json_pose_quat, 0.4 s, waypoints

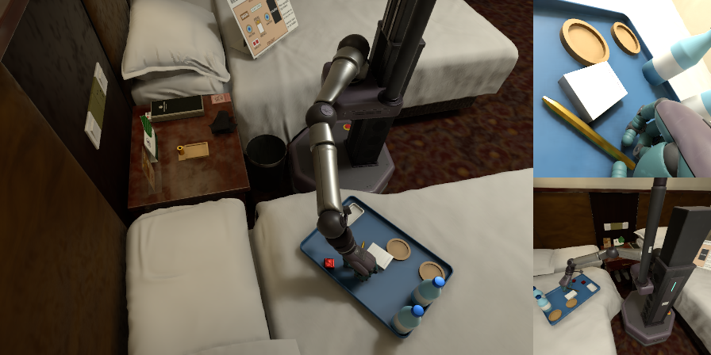R 164 712 531, 4 14 -99, -88 47 3, 9, tips 17 29 106, 18 64 108, 6 43 74, -10 40 66, -22 39 60. Base. Camera 476 1063 1546, -5 -59 -80, -100 10 -1
{"arm": {"position": [0.164, 0.712, 0.531], "rotation": [0.052, -0.515, 0.854, 0.050], "gripper": 0.009, "thumb": [0.017, 0.029, 0.106], "index": [0.018, 0.064, 0.108], "middle": [0.006, 0.043, 0.074], "ring": [-0.010, 0.040, 0.066], "little": [-0.022, 0.039, 0.060]}, "base": [0.000, 0.000, 0.000]}

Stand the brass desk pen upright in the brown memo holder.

{"arm": {"position": [0.164, 0.712, 0.522], "ring": [-0.010, 0.040, 0.067], "little": [-0.021, 0.039, 0.059]}}
